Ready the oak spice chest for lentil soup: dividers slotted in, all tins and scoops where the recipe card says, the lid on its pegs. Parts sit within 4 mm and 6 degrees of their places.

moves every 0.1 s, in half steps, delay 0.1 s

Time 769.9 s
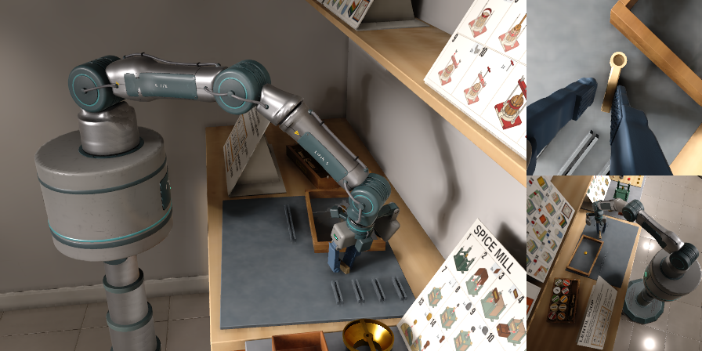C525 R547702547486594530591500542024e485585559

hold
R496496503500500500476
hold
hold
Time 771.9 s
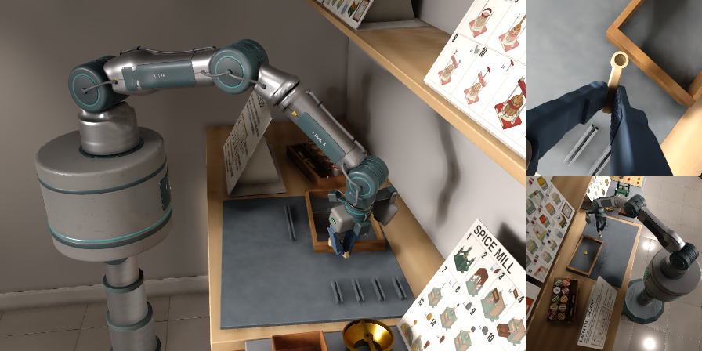C525 R546689550488595529591499541010e484573561

R497460626492502498500
R498488642491504496500
R498494643492504494500
R497498643492504494500
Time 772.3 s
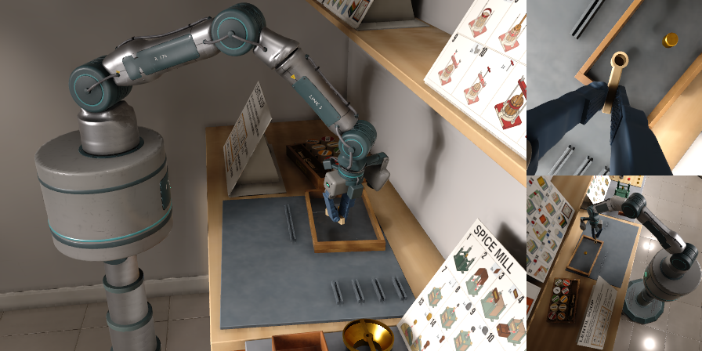C525 R546682576491597523592499539010e484555576

R497498640492504494500
R497498642492504494500
R496498641491504496500
R497500641491504496500
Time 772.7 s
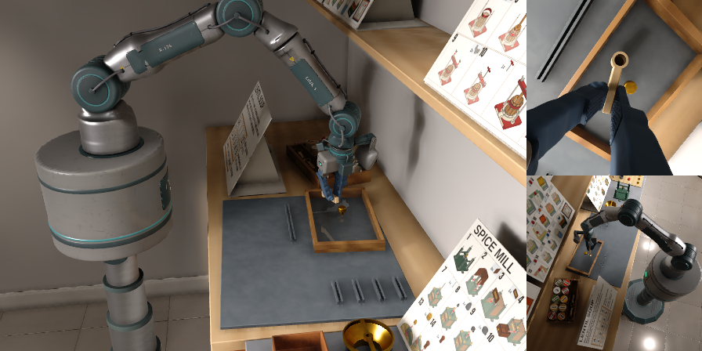C525 R546682604495598517593499537010e484549594

R498500641491504494500
R497500640491502495500
R496498640491502495500
R497498640493504495500
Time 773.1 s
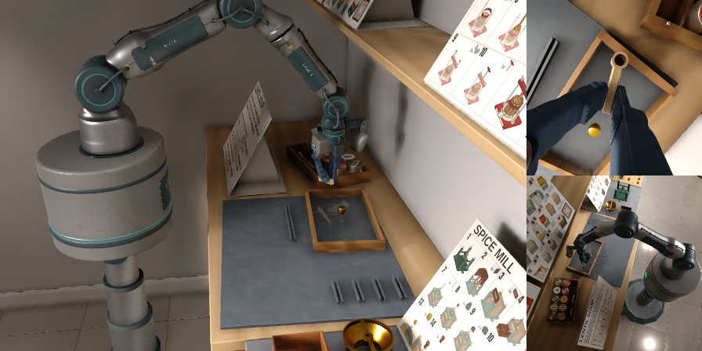C525 R546682633498599510594498535010e483548614

R498498638493504495500
R498498635491504495500
R499500629491504495500
R498500603493502496500
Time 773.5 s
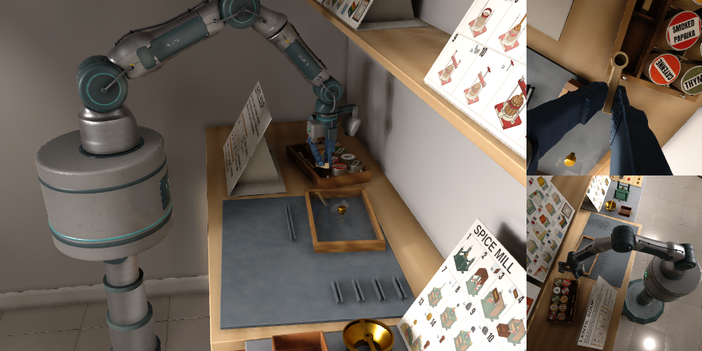C525 R546683662501600504595498532010e481551632

R497498571497502497500
R498496533
R499496510
hold
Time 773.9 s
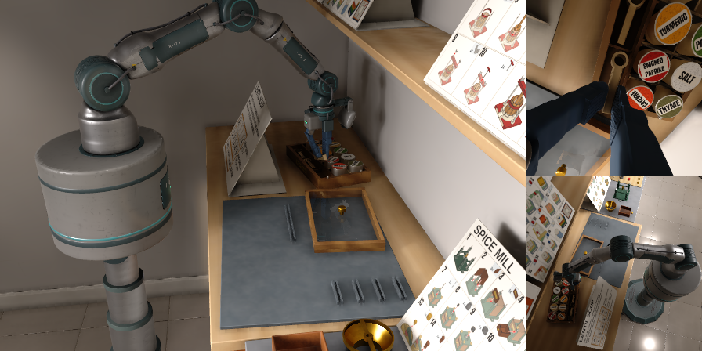C525 R546683675503600501595497531010e478556642

hold
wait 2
R497496495
R498498493
hold
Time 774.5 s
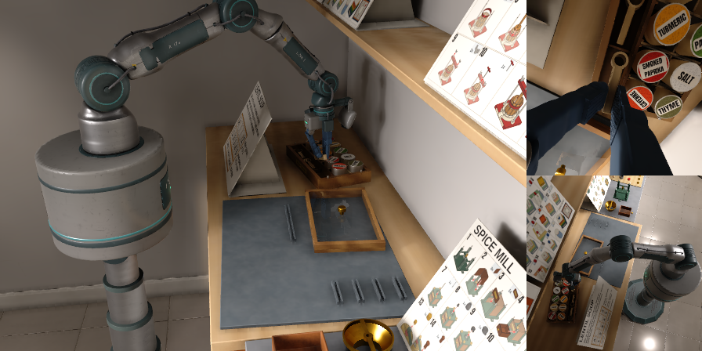C525 R546683675503600501595497531010e478556642

hold
hold
R499508496500502500500
R499522496498506499500
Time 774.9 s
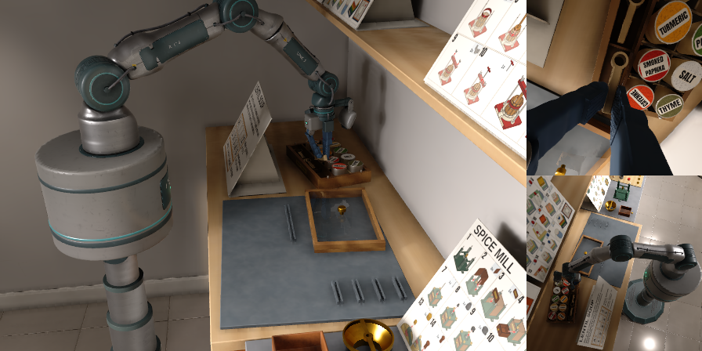C525 R546683675503600501595497531010e478556642

R497532495
R499534498
R499534498
R499532498
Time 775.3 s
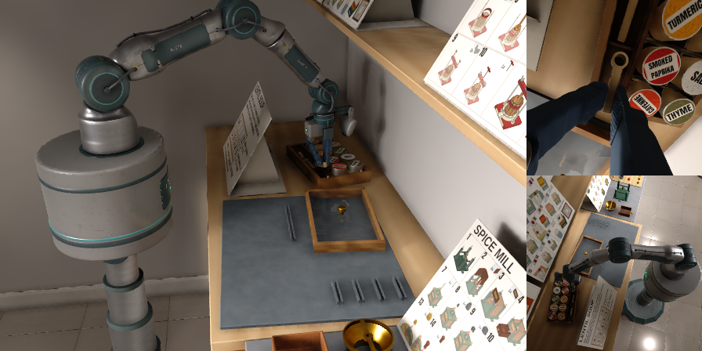C525 R546690674503600500596497528010e480561643

R497528497
R496524499
R498516501
R498508501
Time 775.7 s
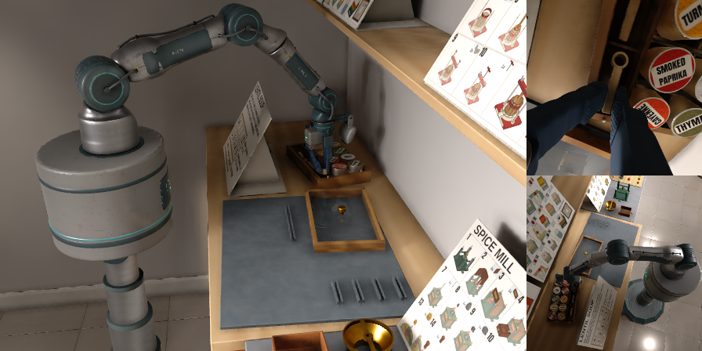C525 R546696674503600500596497529010e481566644

R498500501
hold
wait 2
R499496498500500500510
R499496498500500500505
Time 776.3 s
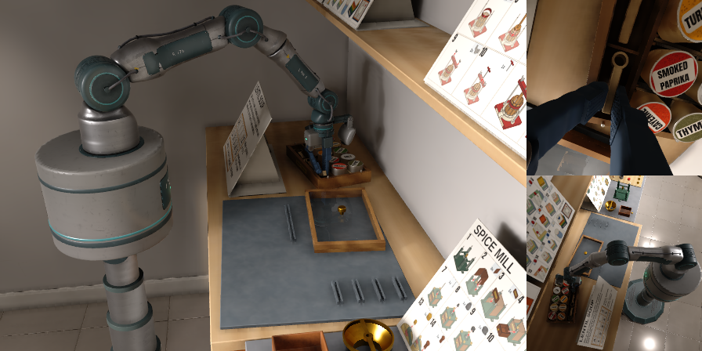C525 R546697675503600500596497529010e481567644

hold
hold
hold
hold
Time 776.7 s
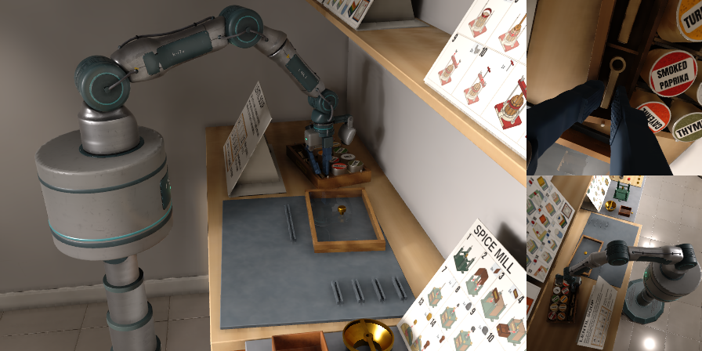C525 R546697675503600500596497529015e481567644

R497472497
R497448497
R499436498
R497448497
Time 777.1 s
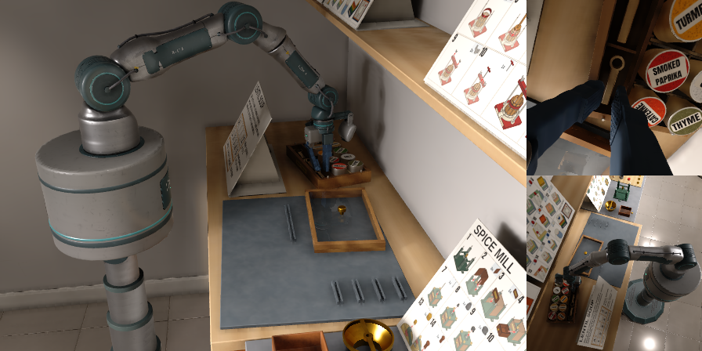C525 R546692675504600501596496529015e480563644

R499468498
hold
hold
hold
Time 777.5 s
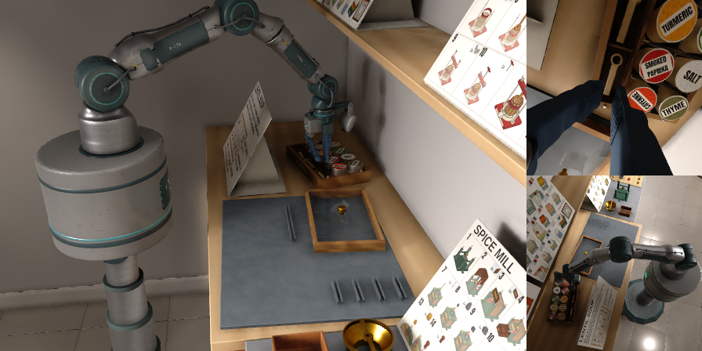C525 R546686675503600500596497529015e479558643

R503498470502504501500
R506500437502508499517
R513500398501512498500
R515500376501514496500
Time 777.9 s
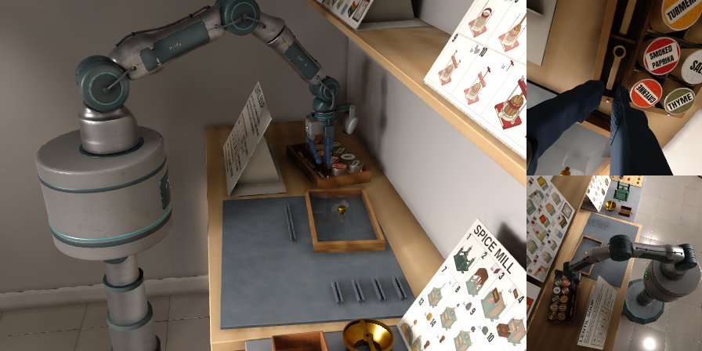C525 R547686669503600501596497526016e480557640

R517502362501516496500
R516502358500516498500
R518502361500516498500
R518504361498516498500
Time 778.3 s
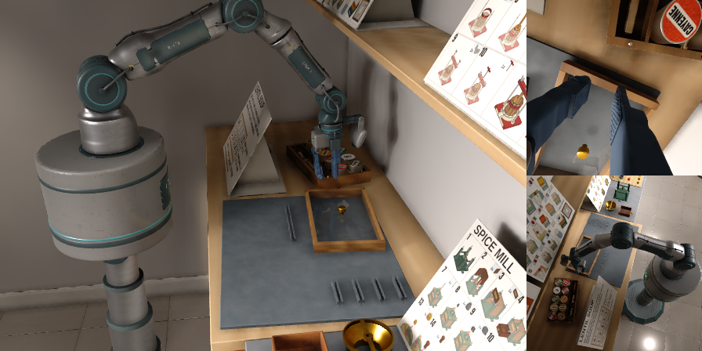C525 R551687643505600501599494516032e483553625

R516504363498516498500
R515502371498514496500
R512500397500512498500
R507500428500508498500
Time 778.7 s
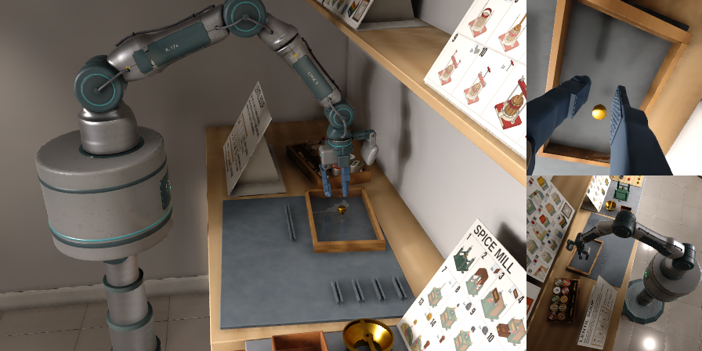C525 R555688615507600501600493505032e486553609

R505500464
R500498488
hold
R498496502498502500500
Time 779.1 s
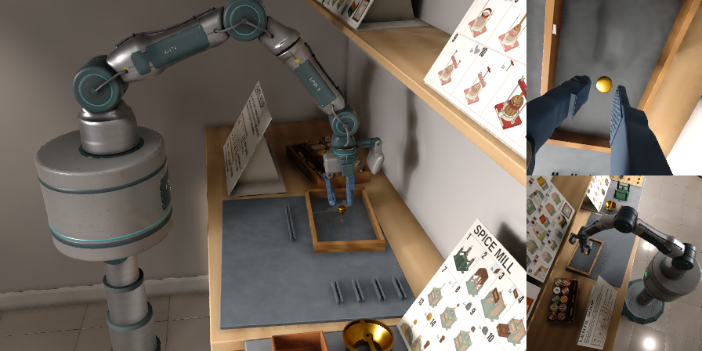C525 R556689605508600501600492501032e487553603

hold
hold
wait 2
R496498502
R496498504
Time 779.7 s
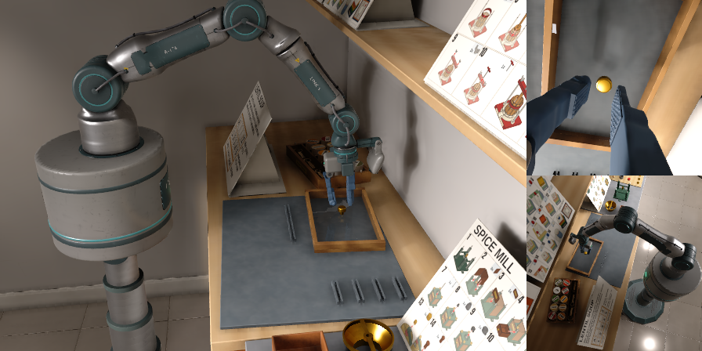C525 R556689605508600500600492500032e487553603

hold
hold
hold
R500502502
